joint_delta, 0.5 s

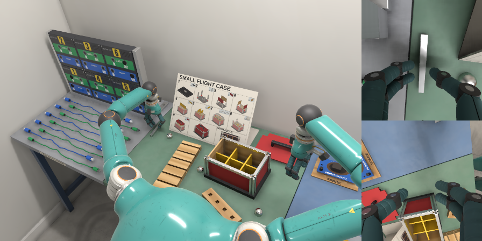R joints 145 87 -94 113 119 -96 -109, 427 -249 248, 0 0 -100, -97 26 0, 45, tips 0 -32 145, 12 30 146, -12 30 147. L joints 98 78 -79 58 -82 82 -83, 590 513 36, 0 5 -100, 7 -100 -5, 24, tips 0 21 146, 12 -20 147, -12 -20 146. Torso joints 387. Base. Camera -337 -371 1124, 60 47 -65, 52 -84 -12

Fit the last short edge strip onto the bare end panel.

R500499500499500500500501t500501500i500500500m500500500 L480491499495500478499499t500500500i500501500m500500500
